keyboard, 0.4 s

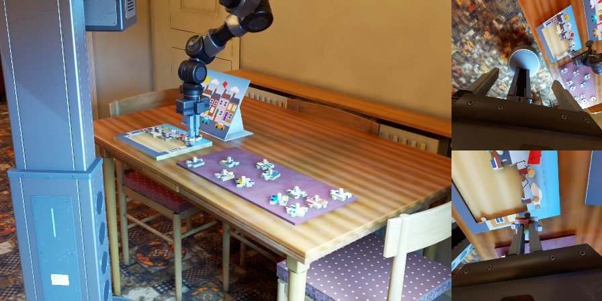R -107 578 1758, 0 100 0, 76 0 65, 10. L -440 163 1730, 0 100 0, 100 0 -5, 110. Base. Camera 1420, 0 34 94, 100 -1 0

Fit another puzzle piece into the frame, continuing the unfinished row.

R> a51 f4 w47 q11 x10
